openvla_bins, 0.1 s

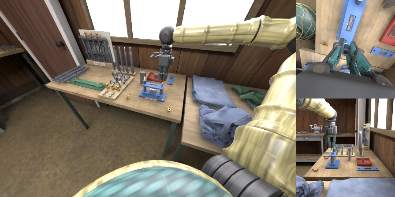R 98 -143 648, 0 74 68, 33 -64 70, 17. Base. Head -21 42. Camera 513, 0 -74 -67

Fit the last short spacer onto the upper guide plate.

127 129 129 128 128 128 18 128 128 128 128 128
